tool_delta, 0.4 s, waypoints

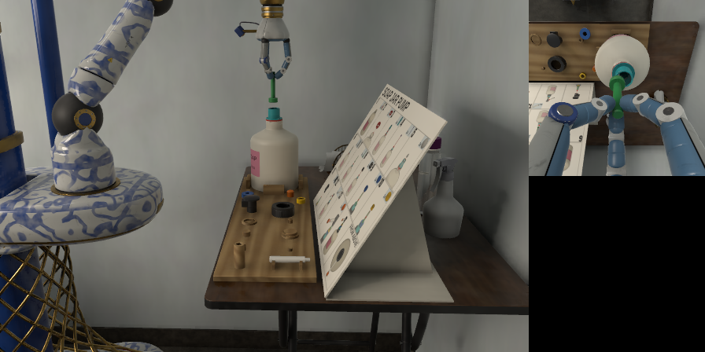R 22 132 1417, 0 100 0, 55 0 84, 8, tips 0 -11 146, 11 6 146, -11 6 146. Base. Camera 476, 0 29 96, 100 1 0

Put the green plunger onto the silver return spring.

R504513509499500499492t500504498i494497497m505496497 B500500500
